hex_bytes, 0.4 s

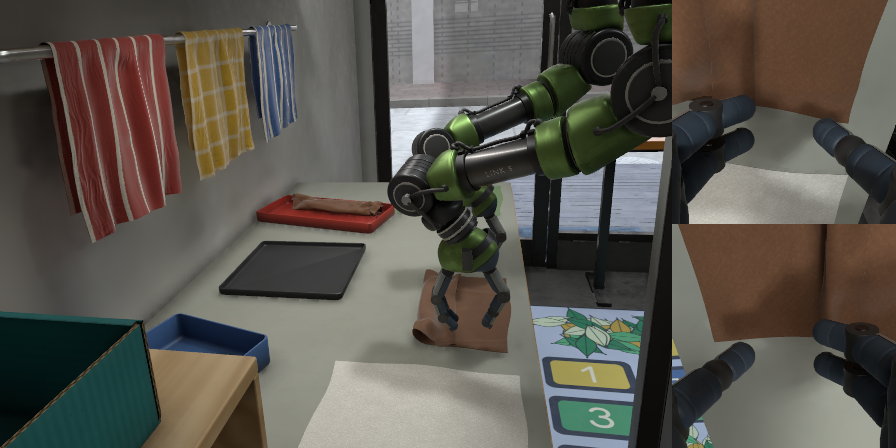R 246 463 1080, 4 100 -1, -97 4 23, 36, tips 0 -27 145, 12 26 147, -12 26 146. L 184 463 832, 4 100 0, 97 -4 -23, 36, tips 0 27 146, 12 -26 147, -12 -26 147. Base. Camera 515, -2 33 94, 100 6 0

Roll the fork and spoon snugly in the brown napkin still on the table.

8067A38507BE800801AEB8007DB80180082580180082580180C850849843801800AEC8008258018007D78018007DB801800800800
